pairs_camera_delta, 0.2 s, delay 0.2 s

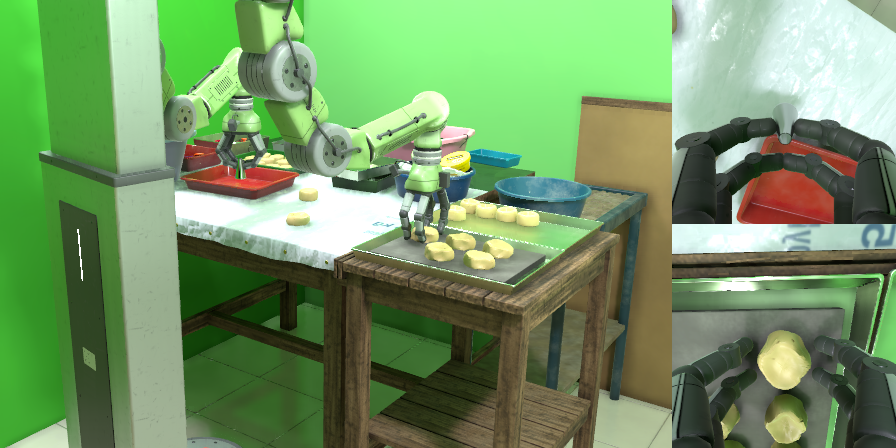R 189 15 1703, -1 96 28, 58 -22 78, 59, tips 18 -38 146, 18 38 146, -18 37 146, -18 -37 146. L -235 -140 2002, -1 96 28, -98 -6 18, 13, tips 18 15 131, 18 -14 131, -18 -6 131, -18 5 131. Base. Camera 530, 1 -96 -28

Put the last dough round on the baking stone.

R: position x=-16 y=-30 z=+1 rotation rx=+0.1 ry=-0.2 rz=-0.1 grip=+2 thumb thumb_x=+0 thumb_y=+0 thumb_z=+0 index index_x=+0 index_y=+0 index_z=+0 middle middle_x=+0 middle_y=+1 middle_z=+0 ring ring_x=+0 ring_y=-1 ring_z=+0 | L: position x=+0 y=+0 z=+0 grip=-13 thumb thumb_x=+0 thumb_y=-8 thumb_z=-4 index index_x=+0 index_y=+13 index_z=-8 middle middle_x=+0 middle_y=+11 middle_z=-6 ring ring_x=+0 ring_y=-11 ring_z=-7 | base forward=+0 left=+0 turn_left=+0.0
